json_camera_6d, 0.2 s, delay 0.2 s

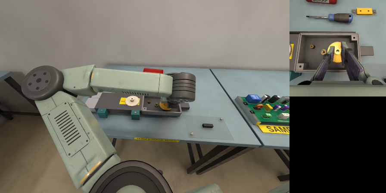R 113 21 534, 4 18 98, 100 5 -5, 18. Base. Head -17 45. Camera 458, 0 -71 -71
{"arm": {"position": [0.113, 0.021, 0.534], "rotation": [0.056, -0.983, 0.175, 0.998, 0.048, -0.047], "gripper": 0.018}, "base": [0.000, 0.000, 0.000], "head": [-0.296, 0.786]}

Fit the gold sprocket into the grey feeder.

{"arm": {"position": [0.113, 0.028, 0.540], "rotation": [0.055, -0.983, 0.175, 0.998, 0.047, -0.047], "gripper": 0.000}, "base": [0.000, 0.000, 0.000], "head": [-0.296, 0.785]}
